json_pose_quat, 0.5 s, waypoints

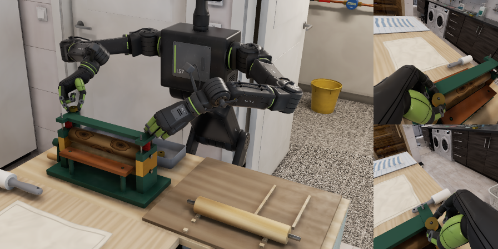R 582 -190 1071, 51 49 -71, 69 -72 0, 9, tips 14 30 124, 15 64 125, 7 44 71, -10 41 63, -21 39 57. L 593 115 1073, -19 -68 -71, -96 28 0, 10, tips 15 -30 124, 15 -66 125, 6 -44 74, -10 -40 66, -21 -39 60. Base. Camera 1625 722 1648, -82 -39 -42, -45 89 3
{"right": {"position": [0.582, -0.190, 1.071], "rotation": [0.142, -0.858, -0.343, -0.356], "gripper": 0.009, "thumb": [0.014, 0.030, 0.124], "index": [0.015, 0.064, 0.125], "middle": [0.007, 0.044, 0.071], "ring": [-0.010, 0.041, 0.063], "little": [-0.021, 0.039, 0.057]}, "left": {"position": [0.593, 0.115, 1.073], "rotation": [0.305, 0.555, -0.739, 0.230], "gripper": 0.010, "thumb": [0.015, -0.030, 0.124], "index": [0.015, -0.066, 0.125], "middle": [0.006, -0.044, 0.074], "ring": [-0.010, -0.040, 0.066], "little": [-0.021, -0.039, 0.060]}, "base": [0.000, 0.000, 0.000]}

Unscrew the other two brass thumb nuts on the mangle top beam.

{"right": {"position": [0.583, -0.189, 1.071], "rotation": [0.142, -0.857, -0.343, -0.357], "gripper": 0.000, "thumb": [0.021, 0.070, 0.103], "index": [0.023, 0.023, 0.102], "middle": [0.007, 0.044, 0.066], "ring": [-0.010, 0.041, 0.059], "little": [-0.021, 0.040, 0.054]}, "left": {"position": [0.593, 0.114, 1.073], "gripper": 0.000, "thumb": [0.021, -0.074, 0.100], "index": [0.024, -0.022, 0.100], "middle": [0.006, -0.044, 0.069], "ring": [-0.010, -0.040, 0.061], "little": [-0.020, -0.040, 0.054]}}
